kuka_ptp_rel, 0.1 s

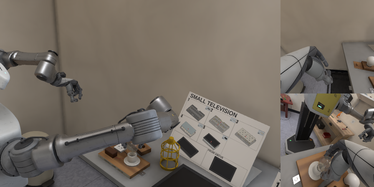R joints 101 61 -116 83 -25 74 67, 572 -197 111, -1 1 -100, -62 78 1, 49, tips 13 15 134, 26 80 135, 8 81 136, -11 47 60. L joints 70 76 -47 129 -114 81 -74, 544 184 188, 19 -42 -89, -89 -45 3, 5, tips 17 -35 122, 19 -66 124, 7 -47 80, -11 -43 71. Torso joints 643. Camera -245 -1097 1010, 61 64 -46, 74 -67 4

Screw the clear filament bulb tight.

R: PTP_REL {A1 0.03, A2 0.24, A3 -0.06, A4 0.25, A5 0.05, A6 -0.35, A7 0.46}
R: GRIP(48.5)
R: SET_index({index_x 0.0, index_y 0.9, index_z 0.0})
L: GRIP(4.3)
